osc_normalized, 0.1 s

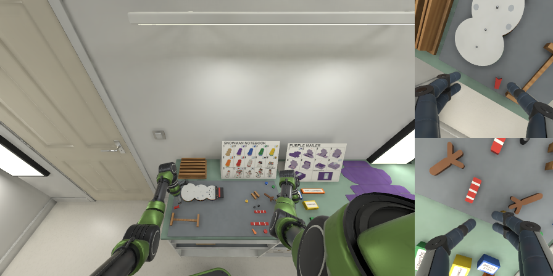R 389 -581 914, 0 0 -100, 95 30 0, 27, tips 0 -23 146, 12 22 147, -12 22 146. L 571 72 964, 15 -4 -99, -97 -19 -14, 81, tips 0 50 145, 12 -48 147, -12 -48 147. Base. Camera 116 -20 1849, 72 -16 -68, -21 -98 0

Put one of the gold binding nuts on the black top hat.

[0.016, 0.003, 0.023, 0.000, 0.000, 0.189, 0.56, 0.000, 0.000, 0.000, 0.000, 0.000, 0.000, 0.000, 0.000, 0.000, 0.000, 0.000, 0.000, 0.000, 0.000, 0.000, -0.28, 0.000, 0.000, 0.000, 0.000, 0.000, 0.000, 0.000, 0.000, 0.000, 0.000, 0.000, 0.000]
